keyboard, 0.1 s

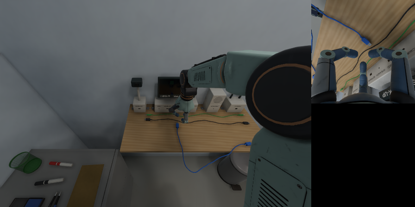R 145 503 407, 0 100 -1, -9 1 100, 29, tips 0 -22 133, 20 11 132, -19 11 132. Base. Head 0 44. Camera 591, 0 70 72, 100 0 0

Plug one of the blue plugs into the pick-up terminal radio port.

> a3 f13 s2 e3
